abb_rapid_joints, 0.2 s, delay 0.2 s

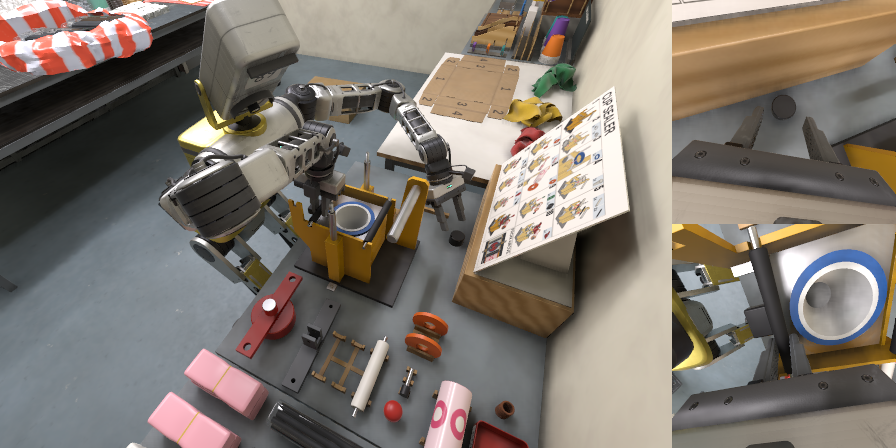R joints 128 20 -102 126 125 -72 6, 246 -29 177, -6 0 -100, 100 0 -6, 17. L joints 76 53 -84 103 67 -54 24, 548 182 61, 51 -30 -81, -50 -87 1, 56. Torso joints 258. Base. Camera 565 -502 749, -34 58 -74, 89 46 -5
T_ROB_R: MoveAbsJ [128.0,20.2,-102.1,126.4,124.9,-71.5,6.1], vmax, fine, tool0;
T_ROB_R: g_MoveTo 16.8;
T_ROB_L: MoveAbsJ [76.2,53.0,-83.7,102.5,67.1,-53.6,24.5], vmax, fine, tool0;
T_ROB_L: g_MoveTo 55.7;
Set_torso [258.3];
Set_base [0.0,0.0,0.0];

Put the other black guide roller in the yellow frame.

T_ROB_R: MoveAbsJ [127.4,20.0,-102.7,126.9,123.8,-70.7,6.6], vmax, fine, tool0;
T_ROB_R: g_MoveTo 0.0;
